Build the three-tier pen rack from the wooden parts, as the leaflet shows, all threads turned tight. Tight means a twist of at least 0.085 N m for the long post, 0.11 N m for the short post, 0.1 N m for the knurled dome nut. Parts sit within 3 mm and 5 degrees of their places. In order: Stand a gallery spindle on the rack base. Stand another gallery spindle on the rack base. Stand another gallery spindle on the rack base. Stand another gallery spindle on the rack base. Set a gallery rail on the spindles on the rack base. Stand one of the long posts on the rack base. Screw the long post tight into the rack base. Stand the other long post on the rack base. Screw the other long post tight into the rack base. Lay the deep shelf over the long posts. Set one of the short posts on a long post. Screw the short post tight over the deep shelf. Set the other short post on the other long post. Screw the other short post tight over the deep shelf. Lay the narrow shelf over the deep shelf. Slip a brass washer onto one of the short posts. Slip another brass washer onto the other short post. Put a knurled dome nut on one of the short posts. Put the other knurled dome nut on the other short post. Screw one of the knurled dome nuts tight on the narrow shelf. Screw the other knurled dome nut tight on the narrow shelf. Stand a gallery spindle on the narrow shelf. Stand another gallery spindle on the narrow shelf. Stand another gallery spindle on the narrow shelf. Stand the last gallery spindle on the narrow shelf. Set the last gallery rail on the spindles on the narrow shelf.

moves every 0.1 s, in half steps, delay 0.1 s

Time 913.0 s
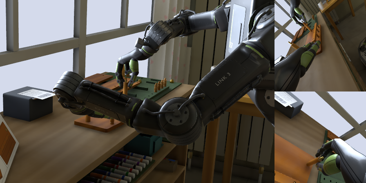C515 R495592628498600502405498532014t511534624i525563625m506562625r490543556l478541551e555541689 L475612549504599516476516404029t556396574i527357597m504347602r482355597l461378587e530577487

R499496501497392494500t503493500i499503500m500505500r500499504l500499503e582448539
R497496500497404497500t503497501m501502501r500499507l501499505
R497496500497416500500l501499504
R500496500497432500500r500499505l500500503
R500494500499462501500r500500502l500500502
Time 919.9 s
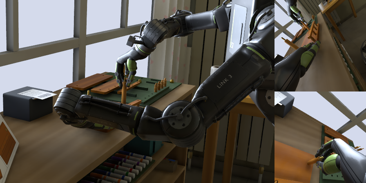C515 R494592628499600500423500564001t512540623i525560625m505552624r490543556l478542551e544544682 L475620551504598522476522406030t556396574i527357597m504346601r482355598l460379587e532580489

hold
Rt509512496i497491497m500497499 Lm500517516
Rt501500500i501500500m500499500
R499498496500476500500t500498500i500502500m500502500e517486514 Li500503503r500501501
R497500497500432497500t500496500i500504500m500504500
R499498499499400499500t501490500i500508499m500512500r500499502l500499501 Lm501518516
R500498497499390499500t502490501i499508500m501516502r500500504l501497503
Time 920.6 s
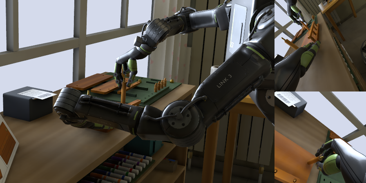C515 R494592628501600500401501517014t513533623i526567625m504557623r490542557l478541551e555539689 L475620551504598522476522406030t556396574i527357597m504346601r482356598l460378587e532579489

R500496497499396501500i499507499m502517502r500499503l501498505e577460533
R497496494497408500500i497503500m503515503r500498506 Lm501518516r500500501
R498498490497416500500t501499500i497500499m503514503r500498505l500500502 Lm501517516
R499498496497438500500t501499500i499496500m503507501r500500503l500500503 Li500502502
R499498501499470501500i500495500m500497500r500500502l500500503 Lr500500499
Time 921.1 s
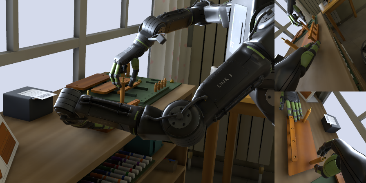C515 R494592628500600500414500450030t514528624i523571625m508574626r490541563l478539556e567532694 L475620551504598522476522406030t556396574i527357597m504346601r482355597l460378587e532579489

Rm499493500r500500502 Lr500501500
Rl500500502 Lm501519517r500501501
R501498499m499496500 Lr500500499
R497498500r500500501
R489498503i500499500 Lr500499498
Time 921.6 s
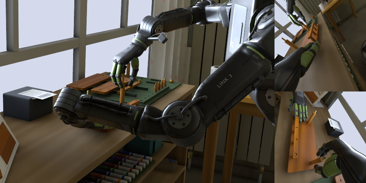C515 R494592628500600500415500447025t515527624i523567625m506568626r490541566l478539559e567532694 L475620551504597522476522406029t556396574i527357597m504347602r483356599l460378587e532579489

R487498504m500498499 Li499502502
hold
Rm500499500 Lr500499497
Lr499499497
Rt500503500i500496500m500496500 Lr499498496
Rm500495500 Lr499498495
Rt500504500m500495500 Lr499497494
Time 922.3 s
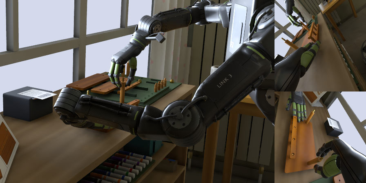C515 R492592629500600500415500447021t515528624i523565625m506564625r490541566l478539559e567532694 L475620551504597522476522406029t556396574i527358597m504347602r482356599l460378587e532579489

Rt500503500i500496500m500495500 Lr499496493
Rt500503500i500496500m500495500 Li499502503r501500500l500498497
Rt500503500i500501500m500495500 Lm501519517r501502504
Rt500503501m500500499 Li499502503r501502504
Rt500503500m500501499 Li500502502r500502503
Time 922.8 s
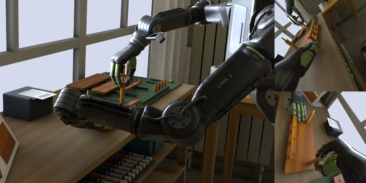C515 R492592629500600500415500447012t515533624i524563625m506558626r490541566l478539559e567532694 L475620551504598522476522406030t556396574i527357597m504346601r482354596l461378587e532579489

Rt500504500 Li500501502r500501501
Rt500505500 Li500501501m501520517
Rt500505500
Rt501506498i500497499m500497499r500500499 Li500500501
Rt501511496i499494499m500494498r500500497l501500497 Li500501501m501520518
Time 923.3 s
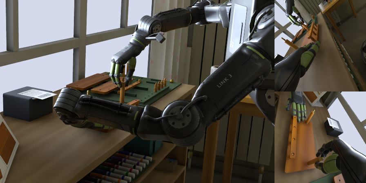C515 R492592629500600500415500447010t515537625i524564625m506560625r490541566l478539559e567532694 L475620551504598522476522406030t556396574i527356597m504346601r482355597l461378587e532579489

Rt501512495i499494498m499493497
Rt502514494i499493498m499492497r500500497
Rt502517493i499492497m499492496r500500497l501501498
Rl501501498
Rt502518493i498491497r500500497l500500498 Li500500499
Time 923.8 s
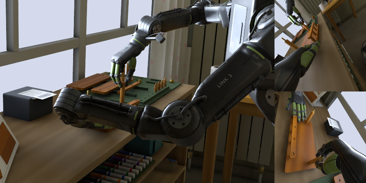C515 R492592629500600500415500447005t515538624i524562625m505556623r490541561l479540555e567532694 L475620551504597522476522406029t556396574i527357598m504347602r482355597l461378587e532579489

Rt502517494m500496499r500500497l500500498 Li500500499
Rt501508497i499496499m500498499r500500499l500500499 Li500500499
Rt501500500i501500500m501500500r500500501l500500501 Li500500498
Rt500498500i501502500m500502500 Li500500498
Rt500496500i500504500m500505500 Li500500498m500520517
Rt500491500i500508500m500509500r500500502l501500502 Li500500497
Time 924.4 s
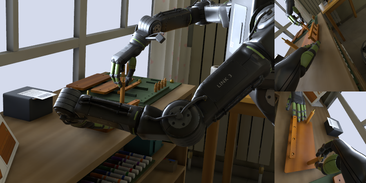C515 R492592629500600500415500447011t515535624i524564625m505558624r490540561l479540555e567532694 L475620551504597522476522406029t556396574i527357598m504347602r482355597l461378587e532579489

Rt500490500i500505500m500511501l501499502 Li500499496
Rt500493500i500501500m501507501r500501503l500499503 Li500499496
Rr500500502
Rr500500502l500500502 Li500499500
Rm500500501r499500502
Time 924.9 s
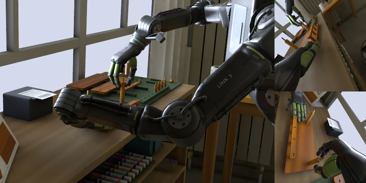C515 R492592629500600500415500447026t515526624i524568625m506567625r491540564l479539558e567532694 L475620551504598522476522406031t556396574i527355593m504346601r482355597l461378587e532579489

Rl500500501 Li500500502
Rr500500501 Li500502503m501521519
Li500501502
R500498497
Lm501522519
R501498496t500504501i500497501m500494500 Li500501501
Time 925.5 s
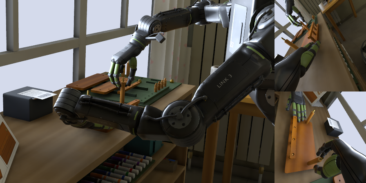C515 R492592629500600500415500447026t515526624i524568625m506567626r490541566l478539559e567532694 L475620551504598522476522406030t556396574i527356596m504346601r482355597l461378586e532579489

hold
R500498497t500504500i500496500
Rt500506500i500494500m500494500
Rt500506500i500494500m500494500
Rt500505500i500494500m500494500 Lm501522519
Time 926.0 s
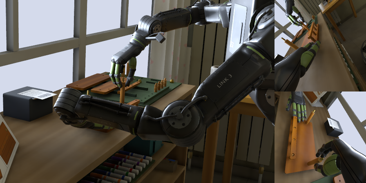C515 R492592629500600500415500447012t515533625i524561626m506559626r490541566l478539559e566532694 L475620551504597522476522406030t556396574i527356596m504346601r482355597l461378586e532579489

Rt500506499i500493499m500500499
R501498499499500499500t500506498i499496499m500496498
Rt501516494i498493497m499491495r500500498l501501498 Lm500523519
R501498499500500500500t502520492i497491496m499488495r500500497 Li500501501
Rl501501497
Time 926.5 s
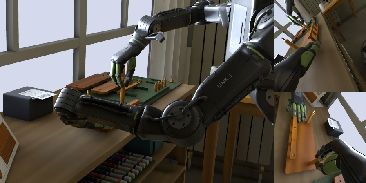C515 R492592629500600500415500447007t515536624i524558625m506558625r490541563l479540557e566532694 L475620551504597522476522406030t556396574i527357597m504346602r482355597l461378586e532579489

Rt503518493r500500497
Rr500500497l500500498
Rl500500498 Ll499499499
Rt503519493i498490496m500489495r500500497l500500498 Ll499498498
R501498499500508500500t503523491i498488496m500487494l500501498
R500498497500524500500t504526489i498487495m500486493r500501497l500501498 Ll500498498
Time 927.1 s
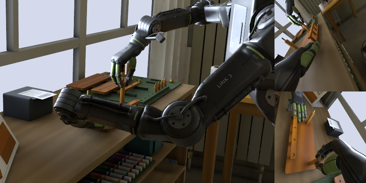C515 R492592629500600500415500447007t515536624i523558625m506557626r490541560l479540554e567532694 L475620551504597522476522406030t556396574i527357597m504347602r482355597l460377585e532579489

R500498497501534499500t503519493i498490497m500489495l500501498
R500500497501538499500t503518493i498491497r499501498l500501498 Ll500499498
R501500499500538500500i498492497r499501498e487500496 Ll500500499
R501500499500538500500 Ll500501501
R501500499503538500500t506520493m498487494r500501499
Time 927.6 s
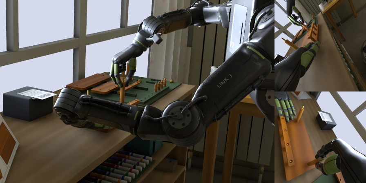C515 R492592628500600499403500476007t512536624i524557625m507559626r490542556l478542551e564533693 L475620551504597522476522406030t556396574i527357597m504347602r482355597l460376584e532579489

R500500500503538500500t507522491i498491496m498486493
R500498500500530500500t509525490i497490496m499485492r500501500
R499498499t509522492i497490496m500488494 Lm501523519
R499498499500504500500t510524490i497489496m500486493
R500498497t510525489i497488495
